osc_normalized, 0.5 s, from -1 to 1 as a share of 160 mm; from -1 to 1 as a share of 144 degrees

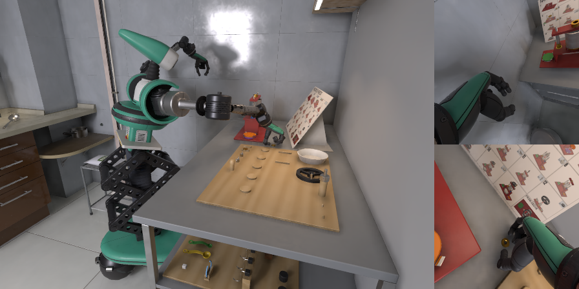R 605 -348 1, 0 0 -100, 97 -25 0, 22, tips 17 21 106, 17 73 107, 7 43 74, -10 40 66, -22 39 59. L 467 240 329, 6 0 -100, -100 0 -6, 28, tips 16 -25 124, 24 -68 126, 6 -68 125, -10 -40 66, -22 -39 59. Base. Camera -197 -1273 447, 43 84 -35, 89 -45 0

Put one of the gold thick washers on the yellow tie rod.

[0.009, 0.002, -0.036, 0.000, 0.000, 0.000, 0.52, 0.000, 0.000, 0.000, 0.000, 0.000, 0.000, 0.000, 0.000, 0.000, 0.000, 0.000, 0.000, 0.000, 0.000, 0.000, 0.000, 0.000, 0.000, 0.000, 0.000, 0.000, 0.41, 0.000, 0.000, 0.000, 0.000, 0.000, 0.000, 0.000, 0.000, 0.000, 0.000, 0.000, 0.000, 0.000, 0.000, 0.000, 0.000, 0.000, 0.000]
